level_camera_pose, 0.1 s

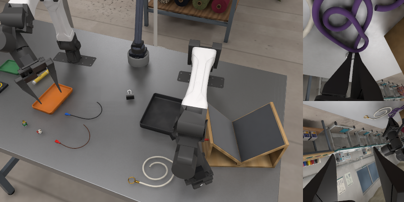R -326 600 595, 55 59 -59, 79 -13 60, 66. L 134 779 409, 29 92 -25, 94 -22 27, 6. Camera 1645, -1 73 69, 100 1 0
R418650399555559441579487560066 L533695352529592475594478527006

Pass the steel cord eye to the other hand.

R419650398556559441578486561066 L533694353530592475594477527000
